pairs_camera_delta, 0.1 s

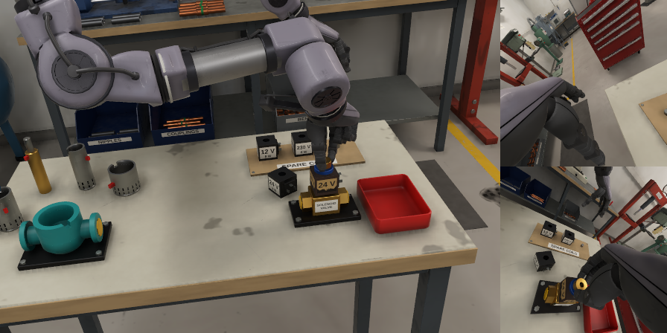R 130 -13 875, 8 85 53, 33 -52 79, 17, tips 15 31 124, 22 64 125, 5 62 125, -12 42 56, -28 40 50. L 174 -229 1181, 8 84 54, -95 23 -21, 96, tips 15 12 123, 26 -105 124, 5 -106 125, -16 -106 122, -40 -102 103. Camera 589, -8 -84 -54

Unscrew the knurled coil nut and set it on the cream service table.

R: position x=-1 y=+0 z=+1 rotation rx=-1.8 ry=-23.9 rz=-14.5 grip=-15 thumb thumb_x=+1 thumb_y=+15 thumb_z=-4 index index_x=-1 index_y=-10 index_z=-3 middle middle_x=+0 middle_y=-6 middle_z=-2 ring ring_x=+0 ring_y=-1 ring_z=+1 little little_x=+0 little_y=+0 little_z=+0 | L: position x=+0 y=+0 z=+0 rotation rx=+0.0 ry=-0.1 rz=+0.0
